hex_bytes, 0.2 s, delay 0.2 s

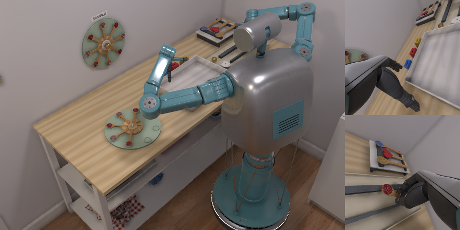R 409 1202 1961, 0 100 0, 0 0 100, 6, tips 15 36 124, 23 55 126, 7 58 125. L -52 1148 1537, 0 100 0, 25 0 -97, 96, tips 15 12 123, 21 -106 124, 4 -106 125. Base. Camera 2120, -1 68 73, 100 2 0

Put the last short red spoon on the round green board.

800800800800800800FFF8008008008008008008008008008008008008008008000008008008008008008008008008007F9829814
